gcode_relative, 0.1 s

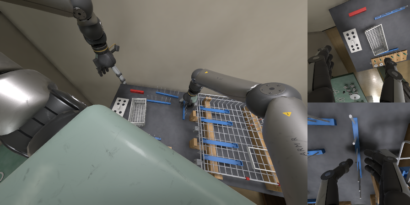R 580 45 57, 0 0 -100, 37 -93 0, 28, tips 0 -24 145, 23 22 147, 0 22 147, -23 22 147. L 342 442 337, 0 0 -100, 0 -100 0, 126, tips 0 76 145, 23 -74 147, 0 -74 147, -23 -74 147. Base. Camera 113 39 733, 45 28 -85, 54 -84 0

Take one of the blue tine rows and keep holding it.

T1 G91 G1 X-0.6 Y0.2 Z-8.5 A0.0 B0.0 C0.0 S24.2
T1 M100 (thumb) 0.0 -2.2 1.0
T1 M100 (index) 0.0 0.2 1.0
T1 M100 (middle) 0.0 0.1 1.0
T1 M100 (ring) 0.0 0.2 1.0
T2 G91 G1 X0.1 Y0.6 Z-0.3
